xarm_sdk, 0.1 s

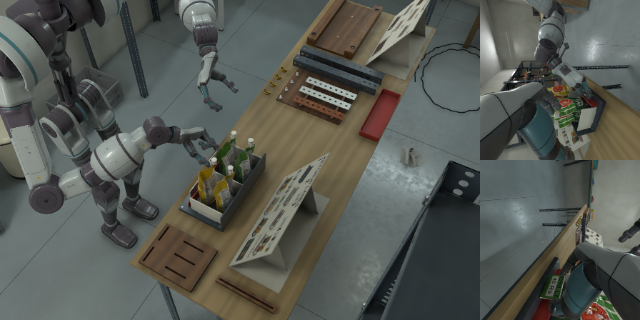R 566 73 42, 80 -6 -59, 0 99 -11, 34, tips 22 20 153, 21 95 155, 9 56 79. L 536 233 204, 82 -6 -58, 8 100 0, 89, tips 21 -3 153, 30 -113 154, 6 -113 154. Base. Camera 1216 -812 1499, -30 51 -81, 87 50 -1
right.set_servo_cartesian([566.1, 73.3, 41.6, -170.0, 52.8, -172.1])
right.set_gripper_position(246)
right.move_thumb(21.8, 20.3, 153.1)
right.move_index(21.4, 94.8, 154.5)
right.move_middle(8.8, 55.5, 79.0)
left.set_servo_cartesian([536.1, 233.4, 204.0, 179.6, 54.8, 175.1])
left.set_gripper_position(639)
left.move_thumb(21.1, -2.9, 153.3)
left.move_index(30.1, -112.7, 154.4)
left.move_middle(5.8, -112.8, 154.1)
base.move(0.0, 0.0, 0.0)

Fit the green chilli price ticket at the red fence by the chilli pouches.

right.set_servo_cartesian([571.4, 73.4, 41.6, -172.0, 46.2, -173.6])
right.set_gripper_position(138)
right.move_thumb(21.8, 38.3, 150.1)
right.move_index(23.6, 78.2, 151.8)
right.move_middle(8.8, 54.8, 79.6)
left.set_servo_cartesian([535.6, 233.5, 203.8, 179.7, 54.8, 175.1])
left.move_thumb(21.2, -3.1, 153.3)
left.move_index(30.2, -112.9, 154.4)
left.move_middle(5.9, -113.0, 154.1)
base.move(-0.1, -0.1, 0.0)
